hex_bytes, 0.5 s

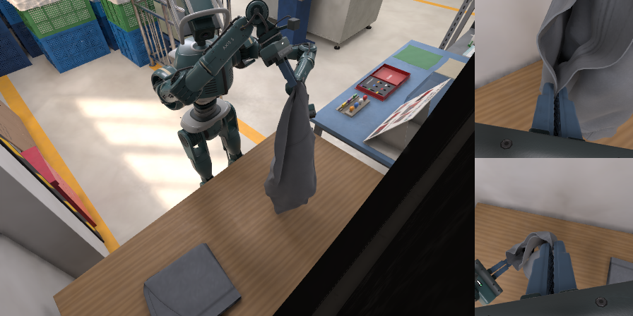R 139 469 684, 48 74 -47, -45 -26 -86, 3. L 231 775 755, 15 52 -84, -98 19 -5, 3. Base. Camera 1945, -4 76 65, 100 5 0

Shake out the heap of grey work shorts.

74E8C781B7F1809539FCC8616755D88576AFA48F52800800800
